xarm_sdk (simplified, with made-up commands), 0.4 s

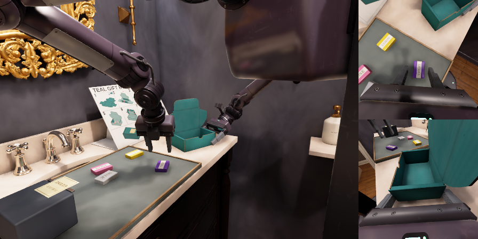R 559 -123 15, -7 87 -49, 100 8 0, 106. L 392 170 87, 35 -24 -91, -57 -82 0, 52. Base. Camera -221 409 344, 86 -44 -24, -46 -89 -3
right.set_servo_cartesian([559.4, -123.4, 14.6, 180.0, -60.5, 94.7])
right.set_gripper_position(816)
left.set_servo_cartesian([391.7, 169.8, 86.5, 180.0, -25.1, -34.4])
left.set_gripper_position(404)
base.move(0.0, 0.0, 0.0)

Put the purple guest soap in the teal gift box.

right.set_servo_cartesian([559.7, -125.0, 14.4, 179.9, -60.5, 94.7])
right.set_gripper_position(796)
left.set_servo_cartesian([392.0, 169.5, 86.1, 179.8, -25.1, -34.7])
base.move(0.1, -0.1, 0.0)
